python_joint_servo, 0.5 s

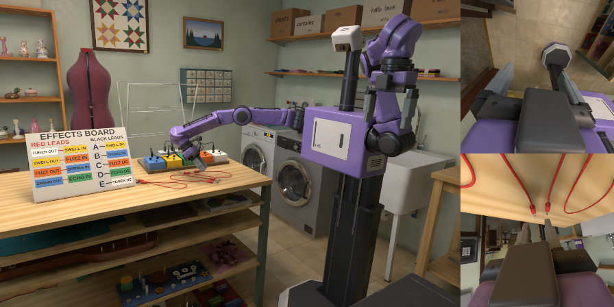R joints 100 30 -7 34 58 -133 58, 490 -469 935, -48 43 -76, -67 -75 0, 31. L joints 170 -20 -47 93 59 -115 -7, 383 394 1304, 0 0 -100, 0 -100 0, 94. Torso joints 775. Base. Camera 1129 865 1413, -49 -83 -26, -86 50 3
right.servo_j([1.752, 0.521, -0.128, 0.588, 1.010, -2.317, 1.019])
right.gripper.move(0.031)
left.servo_j([2.962, -0.348, -0.814, 1.630, 1.034, -2.007, -0.115])
left.gripper.move(0.094)
torso.move(0.775)
base.move(0.000, 0.000, 0.000)

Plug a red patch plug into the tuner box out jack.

right.servo_j([1.748, 0.517, -0.131, 0.639, 1.001, -2.266, 0.994])
left.servo_j([2.962, -0.348, -0.814, 1.629, 1.035, -2.008, -0.114])
